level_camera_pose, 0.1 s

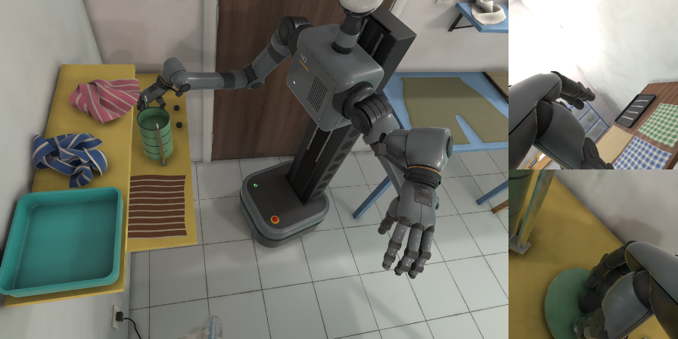R -289 999 932, -1 100 0, -94 -1 -34, 42, tips 17 18 124, 26 76 125, 6 76 125, -15 76 121. L 348 557 223, -16 86 -48, 27 50 82, 96, tips 17 13 122, 29 -106 123, 6 -107 125, -18 -107 121. Base. Camera 1026, 11 82 56, 99 -14 0
R428750483499600500406499466042t500500500i500500500m500500500r500500500 L587639306484586452527550582096t500500500i500500500m500500500r500500500 B500500500

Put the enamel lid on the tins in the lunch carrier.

R428750483500600500406499466038t500503500i500497500m500497500r500497500
